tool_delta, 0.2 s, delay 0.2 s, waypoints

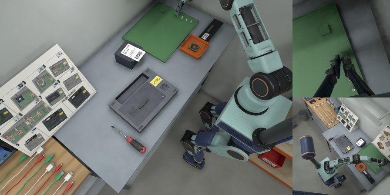R 208 843 1045, -18 97 15, 66 0 75, 8. Base. Camera 884, 0 89 45, 100 0 0

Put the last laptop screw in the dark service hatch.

R504497479500500500492 B500500500
